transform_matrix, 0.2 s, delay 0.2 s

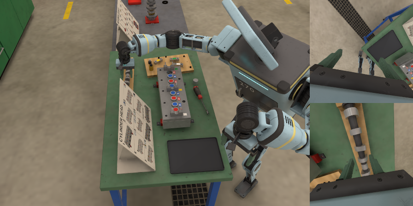R 459 -683 89, 0 -1 -100, 79 -61 1, 45. L 550 212 338, 0 0 -100, 0 -100 0, 110. Base. Camera 1130 494 1229, -41 -55 -72, -78 63 -4
right matrix: 0.612 0.791 -0.004 0.459 0.791 -0.612 -0.013 -0.683 -0.013 0.005 -1.000 0.089; gripper: 0.045
left matrix: 1.000 0.000 0.000 0.550 0.000 -1.000 -0.001 0.212 0.000 0.001 -1.000 0.338; gripper: 0.110
base: 0.000 0.000 0.000

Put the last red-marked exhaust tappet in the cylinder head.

right matrix: 0.609 0.793 -0.003 0.460 0.793 -0.609 -0.013 -0.681 -0.013 0.006 -1.000 0.080
